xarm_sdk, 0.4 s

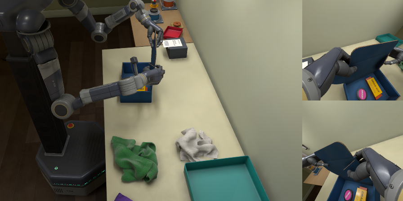R 540 -76 192, -9 94 -34, 100 9 -1, 26, tips 15 27 123, 21 66 125, 4 69 125, -13 65 121, -27 67 109. L 539 91 208, -5 -71 -71, -100 5 1, 0, tips 16 -39 124, 22 -51 126, 4 -50 125, -12 -48 122, -27 -48 108. Base. Camera 591 -1181 1034, -4 72 -69, 100 6 0
right.set_servo_cartesian([539.7, -75.6, 192.3, -177.9, -70.1, 93.3])
right.set_gripper_position(231)
right.move_thumb(14.9, 26.6, 123.5)
right.move_index(21.1, 66.1, 124.7)
right.move_middle(3.9, 69.2, 124.9)
right.move_ring(-12.5, 65.4, 121.4)
right.move_little(-27.0, 67.2, 109.2)
left.set_servo_cartesian([538.7, 91.1, 208.4, 178.8, -45.0, -92.0])
left.set_gripper_position(0)
left.move_thumb(15.8, -38.7, 123.9)
left.move_index(21.9, -51.4, 126.0)
left.move_middle(4.1, -50.2, 124.6)
left.move_ring(-12.1, -47.9, 121.5)
left.move_little(-27.1, -48.2, 108.5)
base.move(0.0, 0.0, 0.0)

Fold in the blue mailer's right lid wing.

right.set_servo_cartesian([539.9, -75.5, 192.3, -178.0, -70.2, 93.3])
right.set_gripper_position(161)
right.move_thumb(15.9, 32.2, 123.4)
right.move_index(21.1, 64.1, 124.7)
right.move_middle(3.9, 66.6, 124.9)
right.move_ring(-12.5, 62.2, 121.4)
right.move_little(-27.6, 64.9, 109.2)
left.set_servo_cartesian([538.5, 90.9, 208.5, 178.8, -45.0, -92.1])
left.move_thumb(19.1, -67.6, 109.1)
left.move_index(19.2, -33.8, 118.0)
left.move_middle(4.5, -44.9, 121.9)
left.move_ring(-12.0, -44.0, 119.8)
left.move_little(-26.4, -47.3, 108.7)
base.move(0.2, -0.1, 0.0)
